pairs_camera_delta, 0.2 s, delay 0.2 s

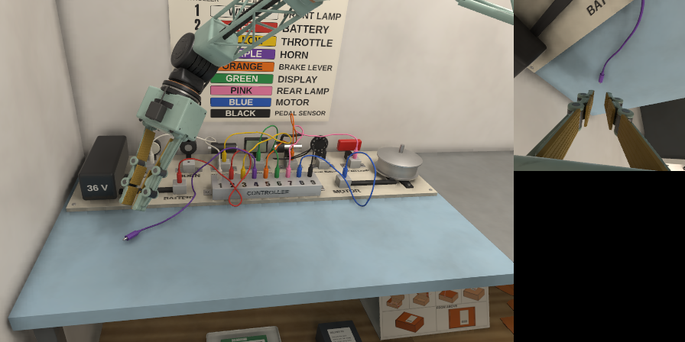R -266 58 813, -38 92 -6, 86 33 -40, 27. Base. Camera 1414, 6 -87 -49

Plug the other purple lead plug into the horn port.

position x=-6 y=+26 z=+14 rotation rx=-10.2 ry=+0.8 rz=+4.5 | base forward=+0 left=+0 turn_left=+0.0
